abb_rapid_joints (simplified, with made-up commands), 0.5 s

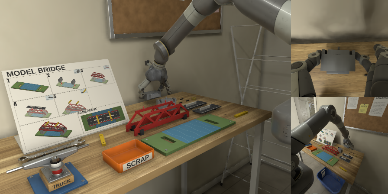R joints 1 50 -2 76 -13 29 93, 852 -54 56, 47 -9 -88, -14 -99 2, 86, tips 0 -59 176, 30 102 173, 0 50 178, -30 108 170. Torso joints 793. Camera -58 759 370, 73 -63 -27, -66 -75 -4
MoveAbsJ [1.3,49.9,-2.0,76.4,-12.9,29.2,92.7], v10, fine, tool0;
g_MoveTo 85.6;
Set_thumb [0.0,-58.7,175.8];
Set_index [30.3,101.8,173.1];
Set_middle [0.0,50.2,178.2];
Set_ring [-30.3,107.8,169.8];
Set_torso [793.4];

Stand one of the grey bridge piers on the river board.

MoveAbsJ [7.7,52.2,5.0,65.7,-18.5,55.3,68.7], v100, fine, tool0;
g_MoveTo 70.8;
Set_thumb [0.0,-52.6,175.8];
Set_index [30.3,99.7,173.5];
Set_middle [0.0,42.1,177.9];
Set_ring [-30.3,101.0,173.1];
